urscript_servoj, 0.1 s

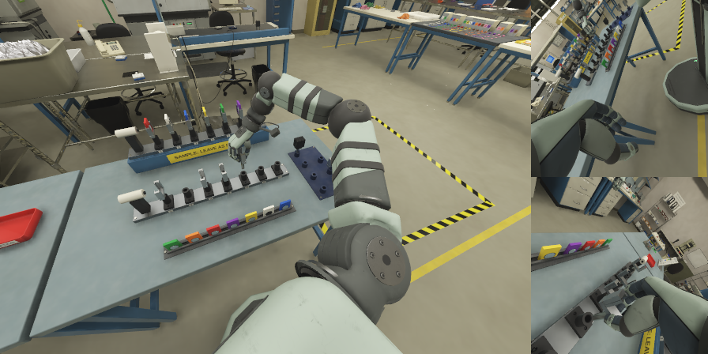R joints 111 54 75 76 69 -41 -136, 518 -289 149, 0 0 -100, 22 98 0, 12, tips 13 26 104, 17 51 105, 4 51 105, -10 49 102. L joints 157 26 -90 115 -65 -47 -100, 198 482 159, -8 9 -99, -61 79 12, 30, tips 13 -18 104, 17 -60 105, 3 -60 105, -11 -61 103. Torso joints 713. Base. Head -41 50. Camera 112 -49 601, 48 -42 -77, -66 -75 0
servoj([1.9344, 0.9428, 1.3019, 1.3227, 1.2112, -0.7104, -2.3787]) # right
rq_move(217) # right
set_thumb([0.013, 0.026, 0.104]) # right
set_index([0.017, 0.051, 0.105]) # right
set_middle([0.004, 0.051, 0.105]) # right
set_ring([-0.010, 0.049, 0.102]) # right
servoj([2.7423, 0.4585, -1.5642, 2.0107, -1.1319, -0.8250, -1.7474]) # left
rq_move(161) # left
set_thumb([0.013, -0.018, 0.104]) # left
set_index([0.017, -0.060, 0.105]) # left
set_middle([0.003, -0.060, 0.105]) # left
set_ring([-0.011, -0.061, 0.103]) # left
set_torso([0.713])
set_base([0.000, 0.000, 0.0000])
set_head([-0.7152, 0.8796])

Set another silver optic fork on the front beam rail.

servoj([1.9228, 0.9385, 1.2955, 1.3209, 1.1994, -0.7111, -2.3869]) # right
rq_move(255) # right
set_thumb([0.013, 0.036, 0.101]) # right
set_index([0.018, 0.045, 0.103]) # right
set_middle([0.003, 0.049, 0.104]) # right
set_ring([-0.010, 0.047, 0.102]) # right
servoj([2.7429, 0.4588, -1.5658, 2.0113, -1.1322, -0.8255, -1.7488]) # left
rq_move(162) # left
set_thumb([0.012, -0.018, 0.104]) # left
set_middle([0.003, -0.061, 0.106]) # left
set_ring([-0.011, -0.061, 0.102]) # left
set_base([0.000, 0.000, 0.0005])
